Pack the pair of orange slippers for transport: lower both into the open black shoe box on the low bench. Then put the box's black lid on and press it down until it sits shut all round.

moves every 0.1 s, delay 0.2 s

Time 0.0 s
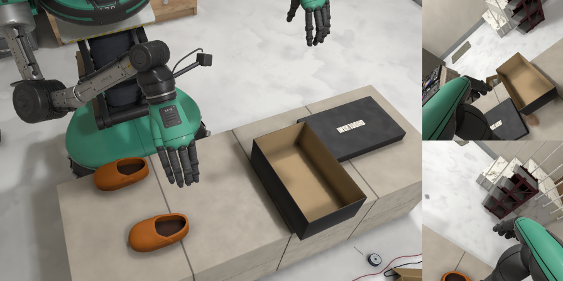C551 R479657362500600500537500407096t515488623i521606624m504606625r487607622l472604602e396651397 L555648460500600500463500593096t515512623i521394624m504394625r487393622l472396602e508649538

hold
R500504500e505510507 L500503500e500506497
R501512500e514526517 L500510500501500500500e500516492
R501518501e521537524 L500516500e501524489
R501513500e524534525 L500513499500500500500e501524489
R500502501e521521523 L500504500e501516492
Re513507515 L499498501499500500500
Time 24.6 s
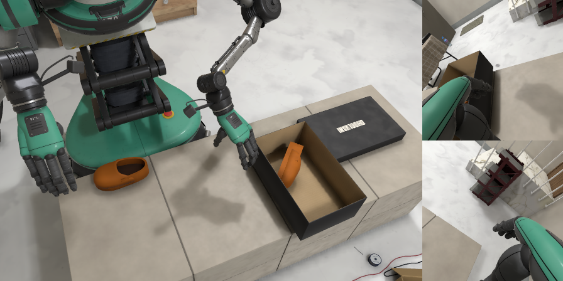C551 R417658357500600499537500407096t515488623i521606624m504606625r487607622l472604602e349666404 L505713403494600494429500570096t515512623i521394624m504394625r487394622l472396603e533656499

L442508501501509499500e477525483
L443508501501510499500e475523483
L442508502501510499500e472523484
L442507501501510499500e470520483
L442507502501509499500e469519482
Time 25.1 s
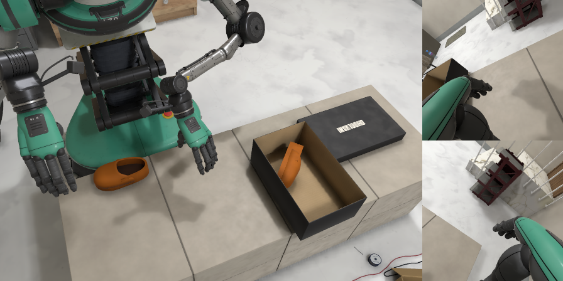C551 R417658357500600500537500407096t515488623i521606624m504606625r487607622l472604602e349666404 L476717404495600496441500581096t515512623i521394624m504394625r487393622l472396602e521668492

L443508501501509499500
L442508502501510499500
L442508501501510499500
L442508502501510499500e466510482
L443509502501510498500e467508481
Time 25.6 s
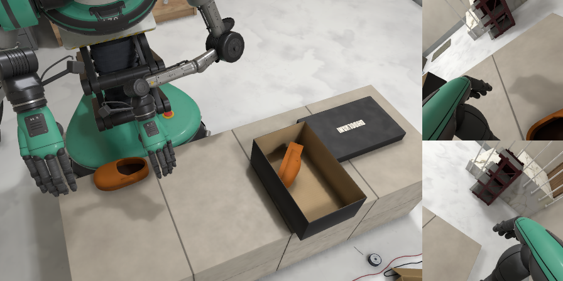C551 R417658357500600499537500407096t515488623i521606624m504606625r487607622l472604602e350666404 L447721405497600498455500589096t515512623i521394624m504394625r487393622l472396602e505678484

L446515501500511499500e467506483
L451520501500510499500e469505487
L469515501
L487505501500502500500
hold
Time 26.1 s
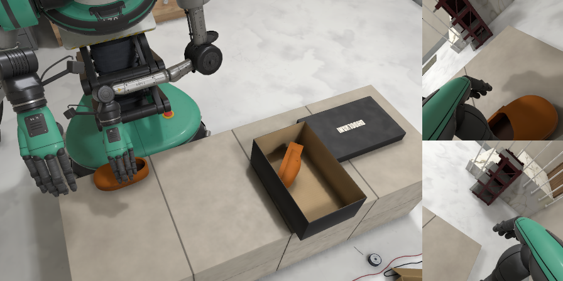C551 R417658357500600499537500407096t515488623i521606624m504606625r487607622l472604602e349666404 L421728405500600500471500596096t515512623i521394624m504394625r487393622l472396602e488682475

hold
L501500500
hold
hold
L501500500
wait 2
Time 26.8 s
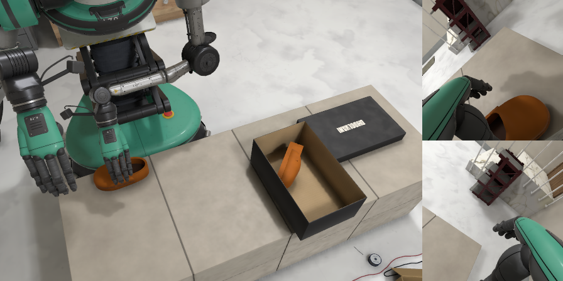C551 R417658357500600499537500407096t515488623i521606624m504606625r487607622l472604602e349666404 L420729406500600500472500596096t515512623i521394624m504394625r487393622l472396602e486682475

L500500500
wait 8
L500511504
L501522507
L501527506
L501523502
L500521501
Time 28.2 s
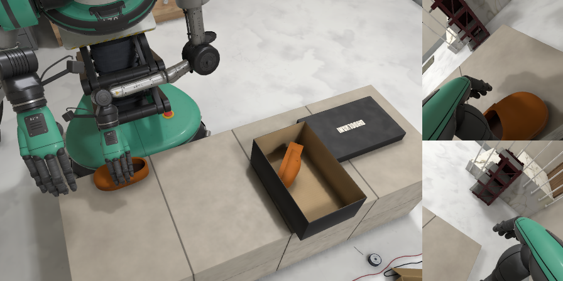C551 R417658357500600499537500407096t515488623i521606624m504606625r487607622l472604602e349666404 L420733407500600500471500596096t515512623i521394624m504394625r487393622l472396602e486682476

L500520501
L500513501
hold
hold
Lt500492501i500506501m500503500r500502500l500502501
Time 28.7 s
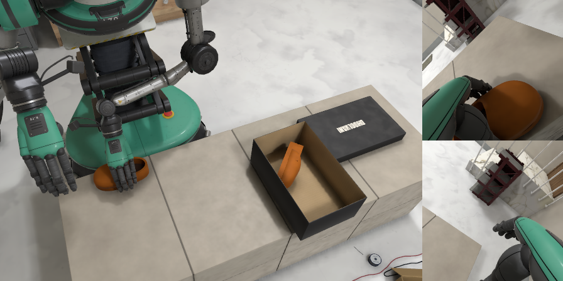C551 R417658357500600499537500407096t515488623i521606624m504606625r487607622l472604602e350666404 L420744407500600500471500596096t515512623i521394624m504394625r487393622l472396602e485683477

Lt500486501i500512501m500509500r500508500l501506503
Lt500484501i500515501m500512500r500511500l501508504
Li500512500m500512500r500511500
Lt500503500i500502500m500512500r500511500l500505503
Li500499500m500512500r500511500l500506503
Lt500487501i500505501m501500500r500505500l500507503
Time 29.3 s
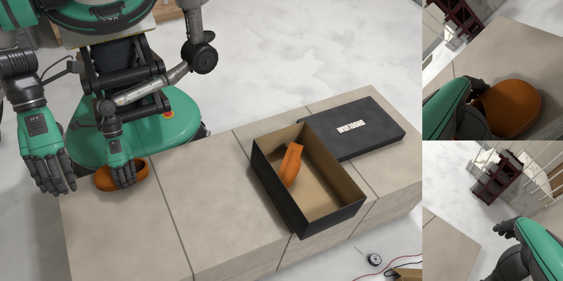C551 R417658357500600499537500407096t515488623i521606624m504606625r487607622l472604602e349666404 L420744408500600500471500596078t515500624i521407625m504406625r487404622l473403606e485683477

Lt501466499i500514501m501500500
Lt502451493i500522499m501503499r501504500
Lt502454492i499524499m500510499
Lt502458492i499525499m500512499r501508500
Li499526498m500513499r500508500l500501500
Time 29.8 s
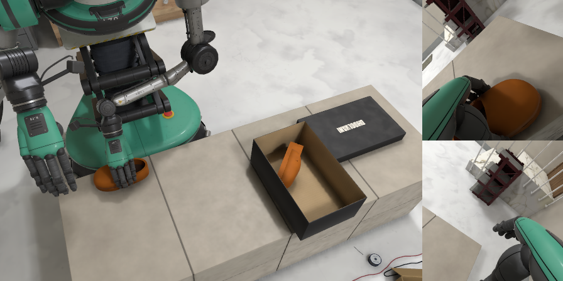C551 R417658357500600499537500407096t515488623i521606624m504606625r487607622l472604602e349666404 L420743408500600500471500596072t515495625i521408626m504408625r487410622l473411609e485683477

Li500526498r500508499
Lr500509499
Lt502460488i500530495m500516497r500509499l500505500
Lr500509499l500508500
Lt502463490i500526496m500514498r500509499
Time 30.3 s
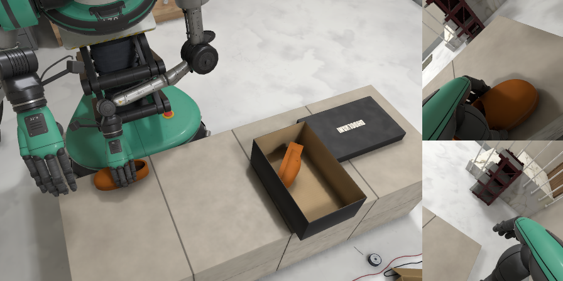C551 R417658357500600499537500407096t515488623i521606624m504606625r487607622l472604602e350666404 L420744407500600500471500596059t516487625i521413626m504413625r487415621l473412609e485683477

Lt501468492i500520498m500510499
L499499500t500475495i500516499m500508500e501499496
Lt499481497i500512499m500504500r500502500
Lt499487498i500509500m500503500
Lt499489499i500507500m500502500r500501500
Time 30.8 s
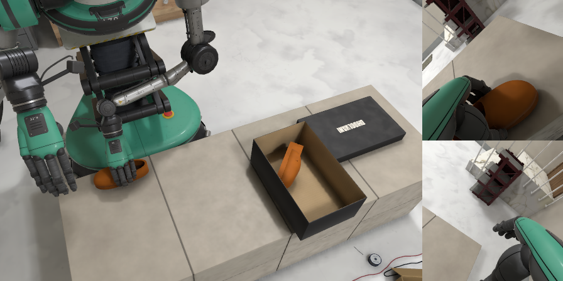C551 R417658357500600499537500407096t515488623i521606624m504606625r487607622l472604602e349666404 L420744408500600500471500596053t516485624i521417625m504418625r487420621l473420609e485683477

Lt499490499r500504500
Lt500484498i500511499m500504499
L503488500t501471494i500517498m500507499r501506500
L507469499500499500500t503457488i500524496m501511498r501507499
L520461496500497500500t503456487
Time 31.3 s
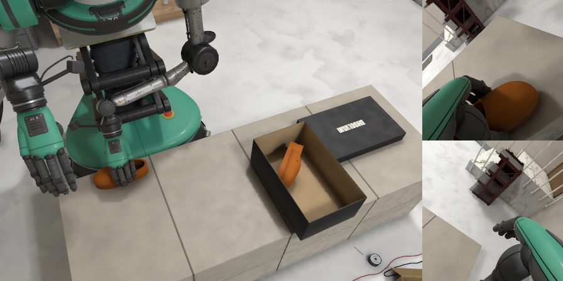C551 R417658357500600500537500407096t515488623i521606624m504606625r487607622l472604602e349666404 L420743407500600500471500596057t515489625i521417626m504417625r487419622l473420609e485682476

L536469493500494500500i500525496m500511498r500508499l500501500e525496504
L550481491500492500500m500512497e532494505
L554485490500492500500i499525495e533492507
L555486491500492500500t502461488r500508499e531491508
L554485491500491499500t502463489i500523496m500510498e529489508
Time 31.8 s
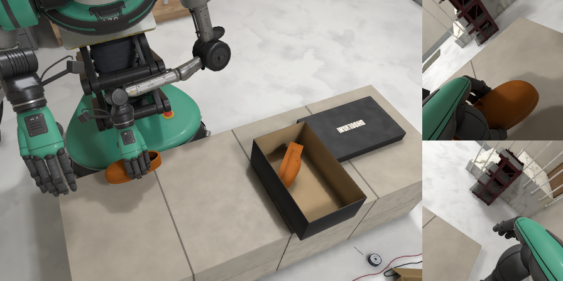C551 R417658357500600500537500407096t515488623i521606624m504606625r487607622l472604602e349666404 L436729405500600500464500593052t515485624i521418626m504418625r487420622l473421609e495681478

L554486491500491499500t502464490i500522497e528488507
L554485490500492500500t501466491i500520497m500508499e527487507
L554486490500492500500t501467491e527487507
L554485490500492500500t501468492i500519497e525486506
L555485490500491499500t501469492e524485506
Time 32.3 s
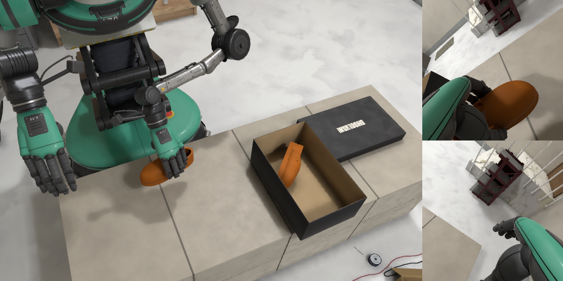C551 R417658357500600500537500407096t515488623i521606624m504606625r487607622l472604602e349666404 L463722400499600500451500587051t515485624i521418626m504419625r487421622l473421609e510675482

L555485491500491499500e523484506
L554486491500492499500t500469492m501507498r501506499
L554486491500492500500
L554485490500492500500
L554485491500491500500t500468492
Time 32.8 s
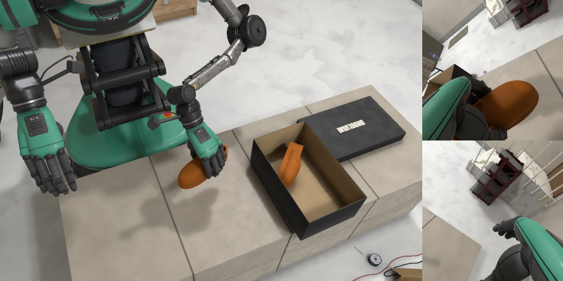C551 R417658357500600499537500407096t515488623i521606624m504606625r487607622l472604602e349666404 L490715395500600500439500579052t515485624i521418626m504419625r487421622l473421609e522668486

L554485491500491499500e517484501
L554485491500492499500
L554485490500492500500t501467492m500508499
L554485490500492500500
L554485491500491500500
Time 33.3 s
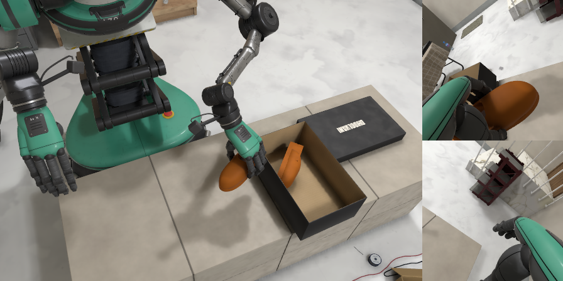C551 R417658357500600500537500407096t515488623i521606624m504606625r487607622l472604602e349666404 L517708390500600500428500569052t515486624i521418626m504418625r488421622l473421609e530660487

L554485491500491499500
L554485491500492499500e509488493
L554485491500492499500e508488491
L554488491499491500500e506491489
L553495491499491500500e502495486
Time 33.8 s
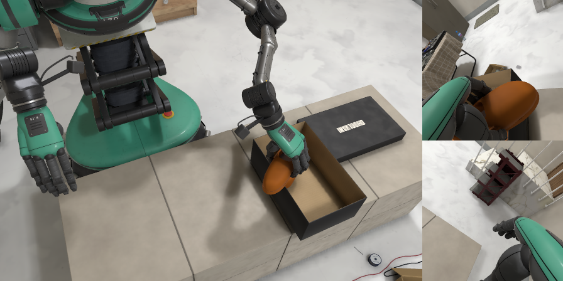C551 R417658357500600499537500407096t515488623i521606624m504606625r487607622l472604602e349666404 L541702385500600500419500559052t515486624i521418626m504418625r488421622l473421609e535655485

L548509492500491500500e499500485
L539527493500492499500
L525532496500494499500
L512520498
hold
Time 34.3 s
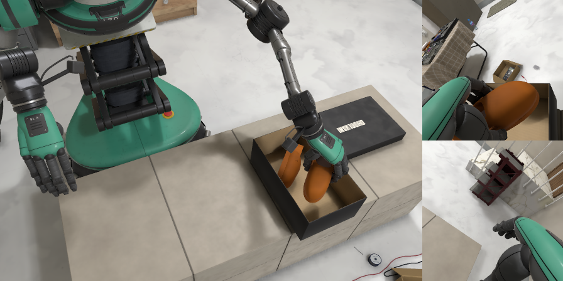C551 R417658357500600499537500407096t515488623i521606624m504606625r487607622l472604602e349666404 L567706380499600501411499546052t515486624i521418626m504418625r488421622l473421609e535653478

L499500501
hold
hold
hold
L500515501
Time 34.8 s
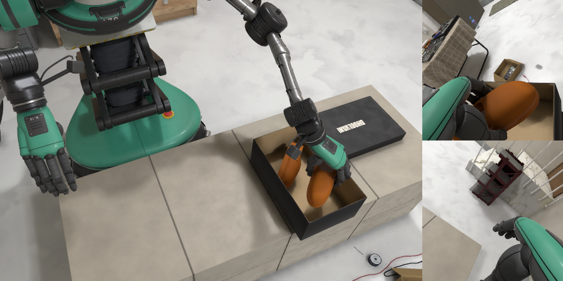C551 R417658357500600499537500407096t515488623i521606624m504606625r487607622l472604602e350666404 L569709380500600500410500544052t515486624i521418626m504418625r488421622l473421609e534654476

L501531501
L500542501
L500541500
L499541500
L499540501
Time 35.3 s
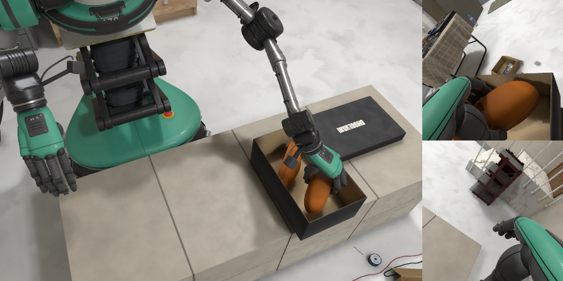C551 R417658357500600500537500407096t515488623i521606624m504606625r487607622l472604602e350666404 L569721380500600500410500544052t515486624i521418626m504418625r488421622l473421609e532657475

L499535501
L499528501
L500521500
L500517500500500500500t501474495i500514498m500506499r500505500
L500510500t500491499i500505500m500502500r500502500
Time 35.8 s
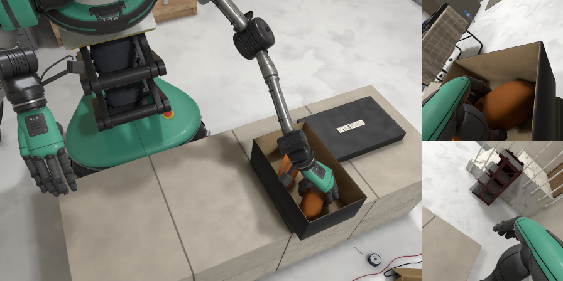C551 R417658357500600499537500407096t515488623i521606624m504606625r487607622l472604602e350666404 L569739380500600500410500544052t515486624i521418626m504418625r488421622l473421609e526662470

Lt500501500i500499500m500499500r500499500l500499500
Lt500501500i500499500m500499500r500499500l500498500
Lt500501500i500498500m500498500r500498500l500497500
Li500498500m500498500r500498500l500497500
Lt500504500i500495500m500494500r500494500l500493500
Lt500511500i500489500m500489500r500489500l500492500
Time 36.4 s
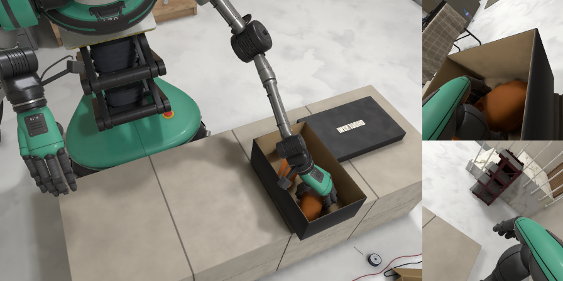C551 R417658357500600499537500407096t515488623i521606624m504606625r487607622l472604602e350666404 L569742380500600500410500544060t515491625i521415626m504416625r488418622l473418609e524663468

Lt500517499i500484500m500486500r500486500l500489498
Lt500511500i500490500l500492497
Lt500504500i500498500m500496500l500493497
Li500502500m500501500
Li500498499
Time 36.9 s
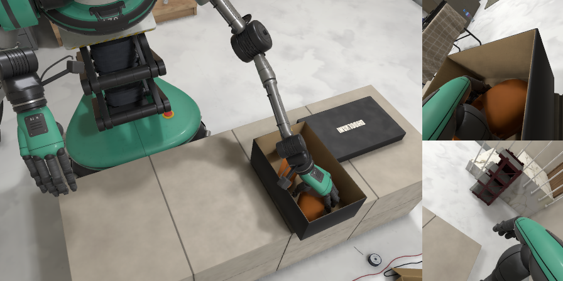C551 R417658357500600499537500407096t515488623i521606624m504606625r487607622l472604602e350666404 L569742380500600500410500544090t515506624i521400626m504401626r487403622l473407608e524663468

Lt500497501i500493498m500501500r500501500l499498499
Lt500486502i500499500m500502500
Lt501475501i500505501m500505500
Lt501473500i500510502m500506500
Lt501480499i499513502m500506500r500501500
Lt500487499i499508501m500506500r500503500l500499500
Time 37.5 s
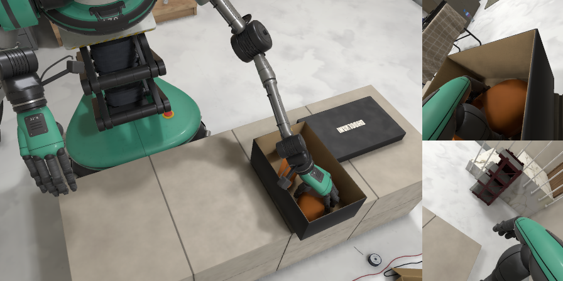C551 R417658357500600499537500407096t515488623i521606624m504606625r487607622l472604602e350666404 L569742380500600500410500544078t515496626i521402627m504404626r487403622l473406607e524663468

Lt500494500i500504501m500503500
Lt500499500i500499500m500501500
Lt500502500i500498500m500499500
Lt500500499i500501500m500499500
Lt500498500i500502500m500499500
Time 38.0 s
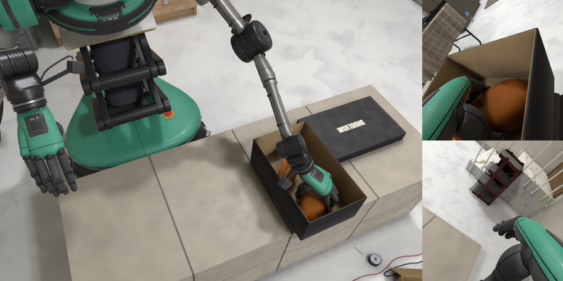C551 R417658357500600499537500407096t515488623i521606624m504606625r487607622l472604602e350666404 L569742380500600500410500544074t515494626i521403627m504407626r488406622l473406607e524663468

Lt500499500i500501500r500498500l500499500
Lt500500501i500499500m500498500r500497500l500498499
Lt500501501i500497500m500497500r500496500l500498499
Lt500502500i500497499m500497500r500497500l500497499
Lt500510499i500496499m500493500r500494500l499493497
Lt501513498i500493498r500494500l499493497
Lt501514497i500491497
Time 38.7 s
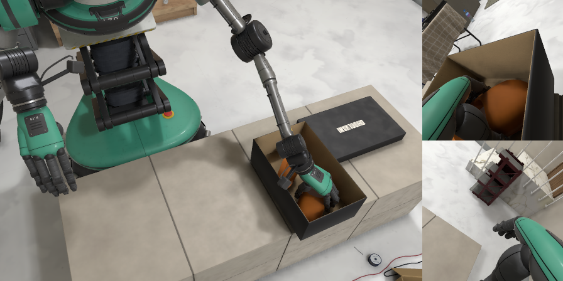C551 R417658357500600499537500407096t515488623i521606624m504606625r487607622l472604602e350666404 L569742380500600500410500544080t515497626i521402627m504403626r487402622l473404607e524663468

Lt500506499i500494498
L500488500t500501500i500498499e507495504
L500468500
L501451499i500501501
L501446500i500501500
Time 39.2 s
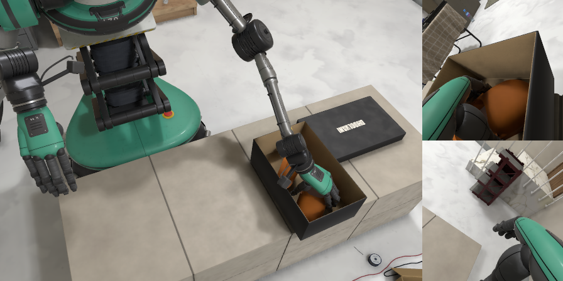C551 R417658357500600500537500407096t515488623i521606624m504606625r487607622l472604602e350666404 L569740380500600500410500544096t515510624i521396625m504398626r487397622l472399604e524663469

L504448504501501501500i500499500m500499500l500498499
L510451510502502501500
L518463520505505501500t500502499i500498499m500497499r500498500l500497498
L527480529509509501500m500498500l500498499e518479519
L533495536511511501500t500503499i500498499m500497500r500497500l500498499e516480518
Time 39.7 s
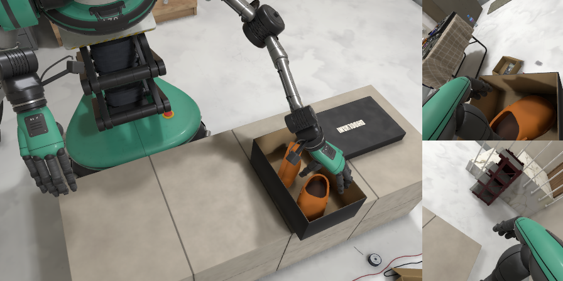C551 R417658357500600500537500407096t515488623i521606624m504606625r487607622l472604602e349666404 L571715383500600501411499546096t515509624i521396625m504397626r487397622l472398603e533656477

L535503538511512500500e513482517
L535506539511512500500
L535507539511512499500
L535506538511512499500
L534507538511512499500
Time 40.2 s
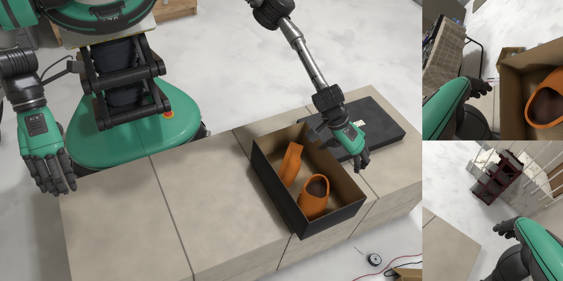C551 R417658357500600499537500407096t515488623i521606624m504606625r487607622l472604602e349666404 L588714401502598520422489561096t515512623i521395624m504394625r487393622l472396602e540647485

L534507539511512498500
L534508539510512498500
L533510538510512497500
L531516536510512497500
L526525531508510498500
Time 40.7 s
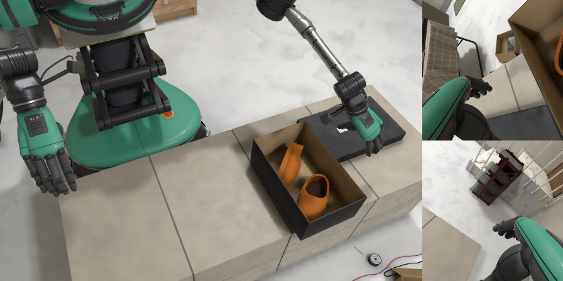C551 R417658357500600499537500407096t515488623i521606624m504606625r487607622l472604602e349666404 L606717421510593536435479573096t515512623i521395624m504394625r487393622l472396602e542642490

L521536525506508498500
L514534517
L506520508501502499500
hold
hold
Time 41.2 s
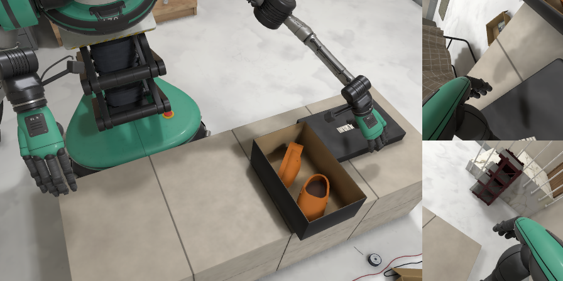C551 R417658357500600500537500407096t515488623i521606624m504606625r487607622l472604602e349666404 L617731434518588544445472579096t515512623i521395624m504394625r487393622l472396602e540646485

hold
L500500500
hold
Rm500498500
Ri498500500m500481499r500489501l500498501
Ri496500500m500456485r500458494l502476507
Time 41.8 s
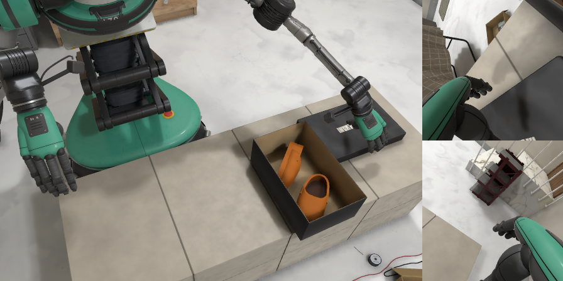C551 R417658357500600499537500407096t515488623i521606624m504606625r487607622l472604602e349666404 L617731434519588544445473579096t515512623i521395624m504394625r487393622l472396602e540647485

Ri495500500m502444462r502436467l506446496
Rm502458456r503448447l507438468
Ri498500500m502481468r502476453l504461454
Rl502488462
Rm500498493r500500493
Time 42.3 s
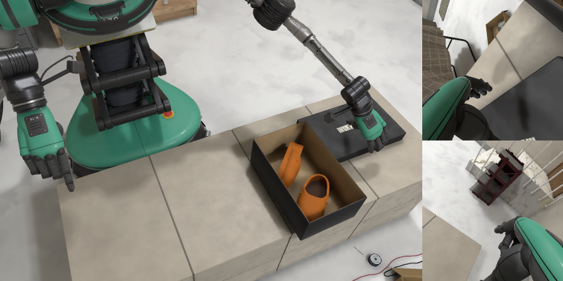C551 R417658357500600499537500407072t515488623i516604624m506546586r490540581l478542588e349666404 L617731434519588544445473579096t515512623i521395624m504394625r487393622l472396602e540647485

Rm500500495r500500498
Rr500500498l500500498
hold
hold
hold
hold
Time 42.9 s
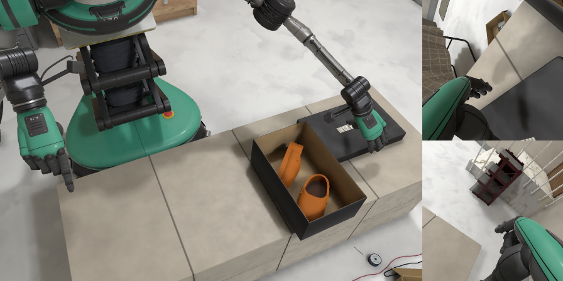C551 R417658357500600499537500407072t515488623i516605624m506544574r490540566l478539560e349666404 L617731434519588544445473579096t515512623i521395624m504394625r487393622l472396602e540647485

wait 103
R509506509498493502500 L502511502
R519513517497485505500 L503521504
R525518522497481507500 L501525505
R525517522497481507500 L500519505
R524516522496481506500 L498512507
R524516522496481506500 L496506511
R524517522496481506500 L494502516499501501500
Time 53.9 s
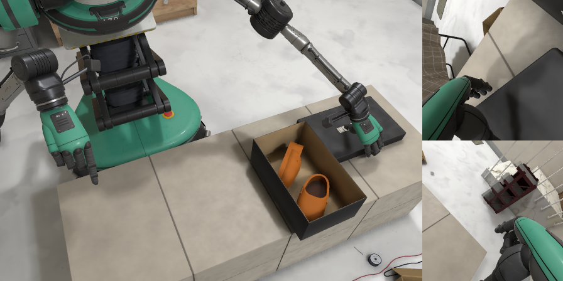C551 R424663363493600495554500416072t515488623i516606624m506544574r490540566l478539560e350666405 L618739435518588544445473579096t515512623i521395624m504394625r487393622l472396602e537650478

R524517522497481506500 L491500519497501503500
R524517522497481506500 L488499524496501505500
R524516522497481506500 L486498527496502505500
R524516522496481506500 L485498528495502506500e506482537
R524517522496481505500 L485498529495502506500
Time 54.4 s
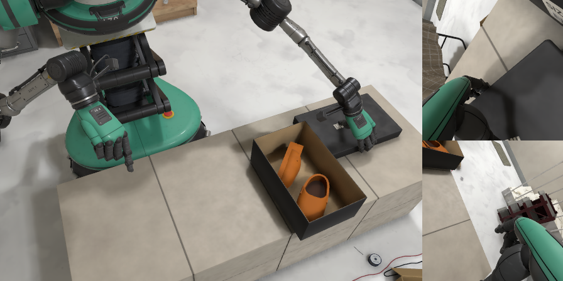C551 R437672375485597484581503441072t515488623i516606624m506544574r490540566l478539560e353667404 L614741443517590541447473580096t515512623i521395624m504393625r487393622l472396602e538649490

R524517523496481505500 L485498530495501506500
R523517522496481505500 L485499530496501507500
R522516522495481503500 L486499529496501507500
R522516522494481501500 L486499527496501506500
R521517522493481501500 L488499524496501505500
